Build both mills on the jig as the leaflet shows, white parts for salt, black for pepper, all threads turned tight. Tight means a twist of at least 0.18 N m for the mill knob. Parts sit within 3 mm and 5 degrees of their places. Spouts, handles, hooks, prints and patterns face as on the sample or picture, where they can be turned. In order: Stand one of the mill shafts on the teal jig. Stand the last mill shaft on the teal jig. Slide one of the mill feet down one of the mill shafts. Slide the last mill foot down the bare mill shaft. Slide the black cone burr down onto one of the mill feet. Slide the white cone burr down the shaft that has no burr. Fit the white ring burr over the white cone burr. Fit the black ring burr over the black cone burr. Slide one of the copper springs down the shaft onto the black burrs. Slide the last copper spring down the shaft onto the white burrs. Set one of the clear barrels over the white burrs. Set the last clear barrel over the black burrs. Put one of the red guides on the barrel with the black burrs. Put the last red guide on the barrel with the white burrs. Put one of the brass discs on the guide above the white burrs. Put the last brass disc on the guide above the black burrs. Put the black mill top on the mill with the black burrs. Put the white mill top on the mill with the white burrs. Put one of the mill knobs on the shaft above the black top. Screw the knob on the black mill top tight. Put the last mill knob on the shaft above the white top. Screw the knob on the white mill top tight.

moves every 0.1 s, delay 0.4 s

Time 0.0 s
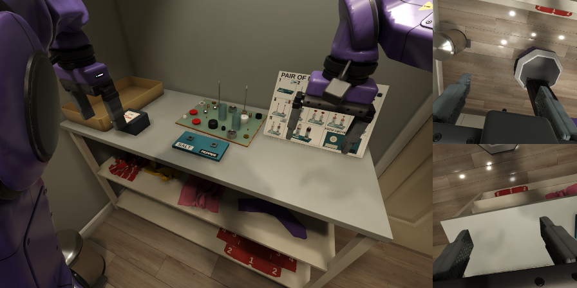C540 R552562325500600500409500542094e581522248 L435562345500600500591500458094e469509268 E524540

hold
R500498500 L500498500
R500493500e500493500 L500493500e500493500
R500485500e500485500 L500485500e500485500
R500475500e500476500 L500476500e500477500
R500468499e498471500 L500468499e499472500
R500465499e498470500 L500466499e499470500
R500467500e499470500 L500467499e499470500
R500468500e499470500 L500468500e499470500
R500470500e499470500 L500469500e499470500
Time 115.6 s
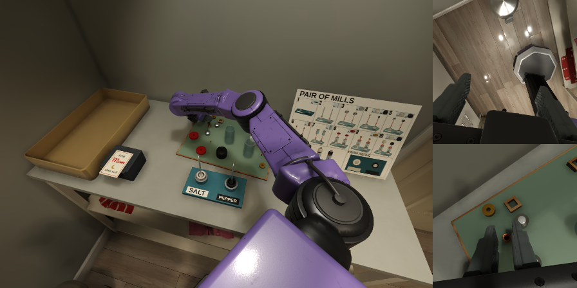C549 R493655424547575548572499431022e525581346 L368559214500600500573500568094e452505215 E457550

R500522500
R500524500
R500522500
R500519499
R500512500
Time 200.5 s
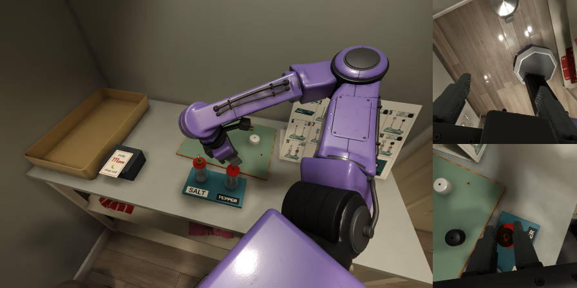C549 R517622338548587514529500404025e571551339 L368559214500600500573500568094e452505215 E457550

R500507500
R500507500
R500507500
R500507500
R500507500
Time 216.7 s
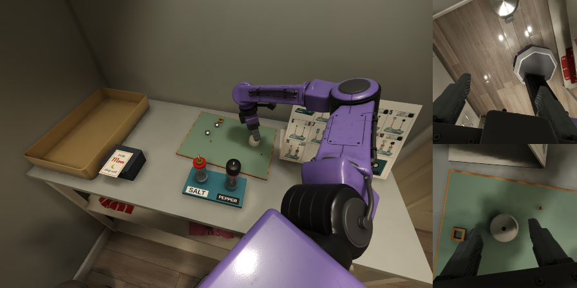C549 R546652395534594500502499400065e579567338 L368558214500600500573500568094e452505215 E457550

R500517500
R500525500
R500528500
R500526500
R500522500e492507505
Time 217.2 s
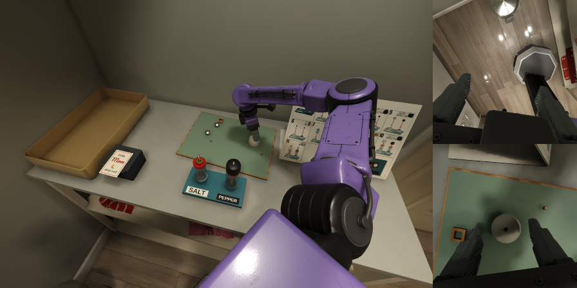C549 R546654395534594501502500400065e579567338 L368558214500600500573500568094e452505215 E457550

R500514500e495505503
hold
hold
R500501500500500500474
hold
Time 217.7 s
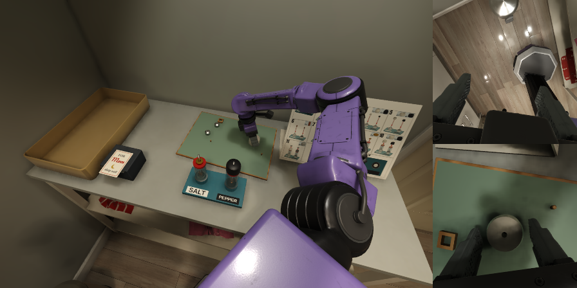C549 R546664395534594501502500400065e574569341 L368558214500600500573500568094e452505215 E457550

hold
hold
hold
hold
R500489500
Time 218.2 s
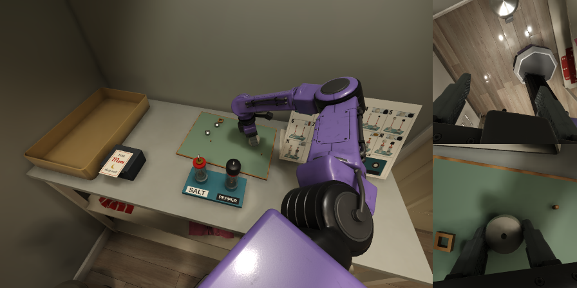C549 R546665396534594501502500400049e574569341 L368558214500600500573500568094e452505215 E457550

R499479499
R494468495500499500500
R487463488500498500500
R476463479500497500500
R467466471500496500500
R458468464500495499500e502492498
R453468459500494499500
R451464457500493500500
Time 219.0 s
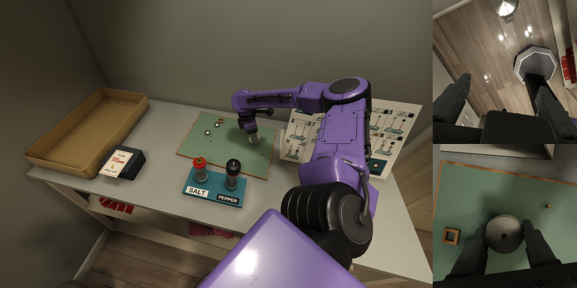C549 R544656394534594501504500400049e578567339 L368558214500600500573500568094e452505215 E457550

R451460458500493500500
R453455459500493500500
R455452460499494500500
R456452461499494500500
R455453460499494500500e473466502
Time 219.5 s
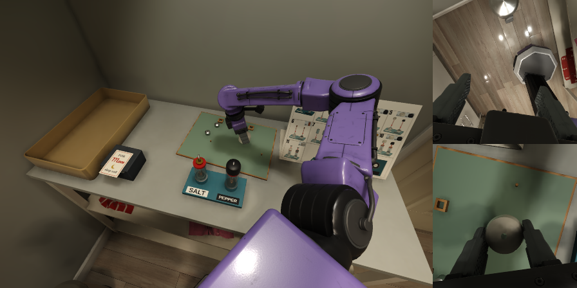C549 R528643380534594505511501401049e578563338 L368559214500600500573500568094e452505215 E457550

R453457459499493500500e467465501
R451462457499493500500e462465500
R448469455499494500500e456467500
R448477455499494500500
R453489459
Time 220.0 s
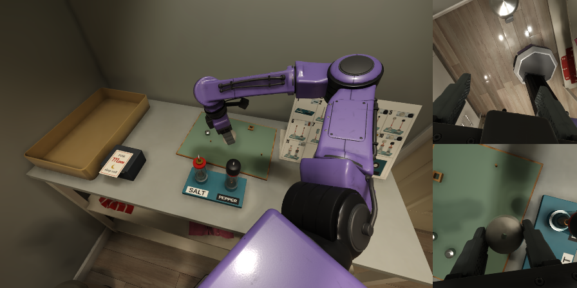C549 R510626365533594507519501402049e569551340 L368559214500600500573500568094e452505215 E457550

R462500466499496500500
R474510477
R485516487
R493515494
R498510498500500501500
